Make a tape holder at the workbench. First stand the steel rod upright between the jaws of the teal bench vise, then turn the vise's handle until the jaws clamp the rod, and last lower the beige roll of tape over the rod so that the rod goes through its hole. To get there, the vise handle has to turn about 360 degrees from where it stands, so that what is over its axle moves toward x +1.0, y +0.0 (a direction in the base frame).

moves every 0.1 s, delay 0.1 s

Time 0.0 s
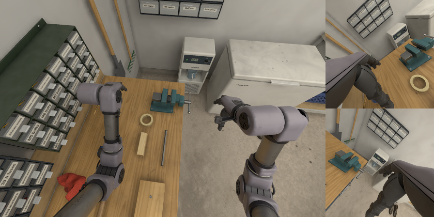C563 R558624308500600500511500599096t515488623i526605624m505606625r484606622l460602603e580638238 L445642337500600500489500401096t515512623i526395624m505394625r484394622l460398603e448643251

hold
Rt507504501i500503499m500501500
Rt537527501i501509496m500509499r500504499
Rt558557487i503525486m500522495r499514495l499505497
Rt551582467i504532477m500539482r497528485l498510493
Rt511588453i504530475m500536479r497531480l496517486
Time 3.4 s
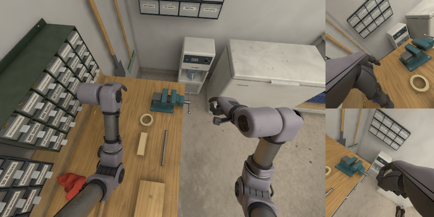C563 R552625308489599502508498600000t533578594i526610621m505540564r489538559l473536554e579639237 L445642337500600500489500401071t515512623i526396624m505457574r489460566l473462560e448643251

R474501499502497518500
R470499497502496521500
R468495495502497524500
R468492493500498528500
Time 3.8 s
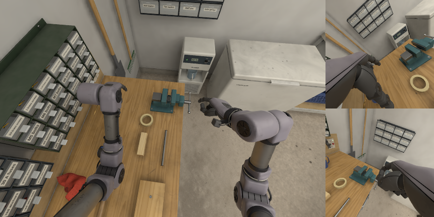C563 R540625308465593505504497600000t533578594i526610621m505540564r489538559l473536554e578642232 L445642337500600500489500401071t515512623i526396624m505457574r489460566l473462560e448643251

R468488492498498532500
R469483490497499535500
R474477489495500538500
R480472489492501542500
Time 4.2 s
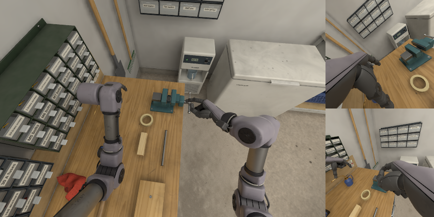C563 R525619304428569502502500600000t533578594i526610621m505540564r489538559l473536554e577645226 L445642337500600500489500401071t515512623i526396624m505457574r489460566l473462560e448643251

R488468491489502546500
R498465493486503547500
R510464497483503550500
R523466501480504554500
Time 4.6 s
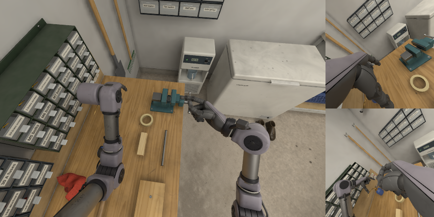C563 R518603300401512498500517599000t533578594i526610621m505540564r489538559l473536554e576648217 L445642337500600500489500401071t515512623i526396624m505457574r489460566l473462560e448643251

R537472507477505556500
R548479509476504556500
R550479501481501553500
R547479491488499547500
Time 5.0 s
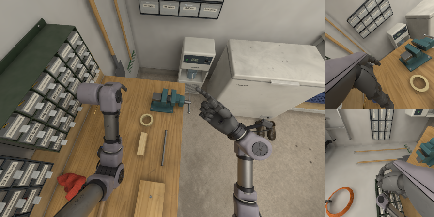C563 R534588302422438512481542589000t533578594i526610621m505540564r489538559l473536554e574650206 L445642337500600500489500401071t515512623i526396624m505457574r489460566l473462560e448643251

R547480487491496543500
R548483488492493543500
R548490490493492542500
R548498492493491543500
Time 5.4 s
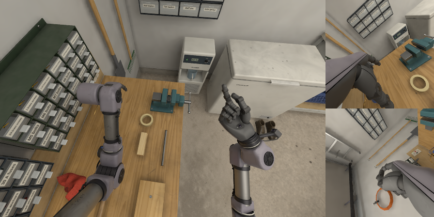C563 R556579299472407523450535579000t533578594i526610621m505540564r489538559l473536554e571651196 L445642337500600500489500401071t515512623i526396624m505457574r489460566l473462560e448643251

R546507495492490542500
R543512498492489541500
R537515500493487539500
R531518501494485538500
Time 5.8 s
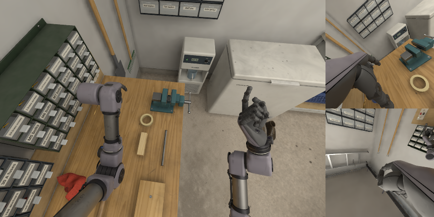C563 R578581298525410536426506567000t533578594i526610621m505540564r489538559l473536554e568652189 L445642337500600500489500401071t515512623i526396624m505457574r489460566l473462560e448643251

R525520502495485537500
R519523504495484537500
R512525506495484535500
R505527507495483534500
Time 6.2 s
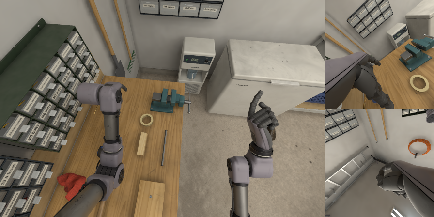C563 R591591300557438554419468550000t533578594i526610621m505540564r489538559l473536554e567651185 L445642337500600500489500401071t515512623i526396624m505457574r489460566l473462560e448643251

R499527507496483533500
R494526506496482533500e495499491
R489524506496482530500e499498490
R482538514489481525500e502498493
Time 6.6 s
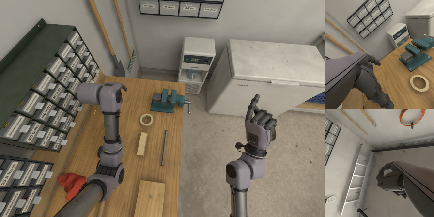C563 R591604304563473573433434534000t533578594i526610621m505540564r489538559l473536554e565651181 L445642337500600500489500401071t515512623i526396624m505457574r489460566l473462560e448643251

R475565525478480516500
R469583526472478510500
R465586519472477507500
R464578508475477507500
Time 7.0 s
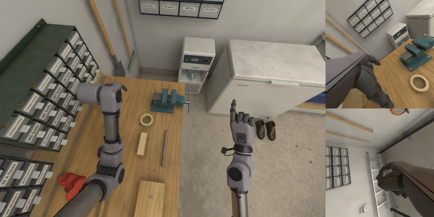C563 R580629313543511590443426536000t533578594i526610621m505540564r489538559l473536554e566650179 L445642337500600500489500401071t515512623i526396624m505457574r489460566l473462560e448643251

R465567499478477507500
R466560492480477507500
R468549487483479507500
R471540484486481507500
